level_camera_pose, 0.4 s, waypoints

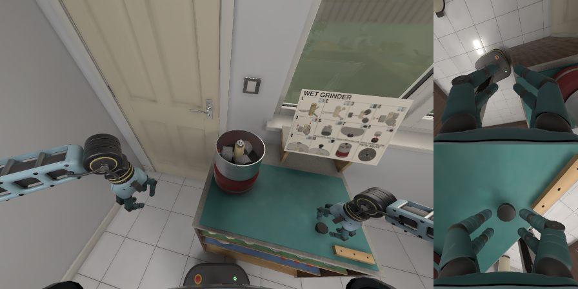R 443 628 161, 0 100 0, 35 0 -94, 43, tips 18 -30 131, 19 29 131, -19 30 131, -19 -30 131. L -245 463 201, 0 100 0, 50 0 87, 26, tips 18 21 131, 19 -21 131, -19 -21 131, -19 21 131. Base. Camera 1543, 0 73 68, 100 0 0
R611657290500600500535500406043t500500500i500500500m500500500r500500500 L439616300500600500550500587026t500500500i500500500m500500500r500500500 B500500500

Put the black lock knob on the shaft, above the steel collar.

R610669290500600500535500406043i500501500r500501500 L439616300500600500550499587026m500499500r500501500
